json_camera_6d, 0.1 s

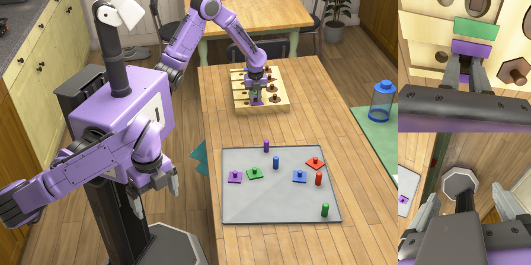R -105 167 999, 8 78 62, -77 44 -46, 94. L 248 -143 1814, 7 78 62, 100 -7 -4, 21. Base. Camera 1082, -8 -78 -62
{"right": {"position": [-0.105, 0.167, 0.999], "rotation": [0.633, 0.443, -0.635, -0.771, 0.441, -0.459], "gripper": 0.094}, "left": {"position": [0.248, -0.143, 1.814], "rotation": [-0.013, -0.621, 0.783, 0.997, -0.067, -0.036], "gripper": 0.021}, "base": [0.000, 0.000, 0.000]}

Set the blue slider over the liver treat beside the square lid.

{"right": {"position": [-0.105, 0.167, 0.999], "rotation": [0.633, 0.443, -0.635, -0.771, 0.442, -0.459], "gripper": 0.094}, "left": {"position": [0.250, -0.154, 1.786], "rotation": [-0.022, -0.622, 0.783, 0.997, -0.075, -0.032], "gripper": 0.021}, "base": [0.000, 0.000, 0.000]}
